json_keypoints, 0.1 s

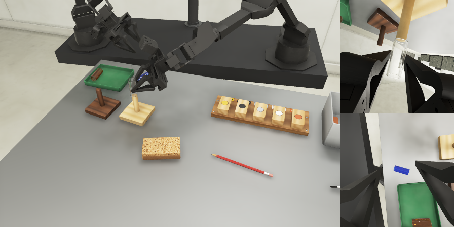R 342 -110 146, -1 59 -81, 100 -1 -2, 66. L 545 -50 119, 35 -80 -49, 92 39 1, 24. Camera 1205 261 646, -71 -21 -67, -24 97 -5
{"right": {"points": [343.1, -180.1, 243.7, 299.3, -109.3, 147.1, 385.3, -110.3, 145.7]}, "left": {"points": [503.2, 45.8, 177.8, 564.9, -41.3, 118.8, 524.5, -58.7, 118.5]}}

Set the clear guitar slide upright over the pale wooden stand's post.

{"right": {"points": [343.1, -180.0, 243.6, 299.4, -109.2, 147.0, 385.4, -110.3, 145.7]}, "left": {"points": [503.1, 44.9, 175.1, 563.1, -43.3, 116.6, 526.3, -58.9, 116.1]}}
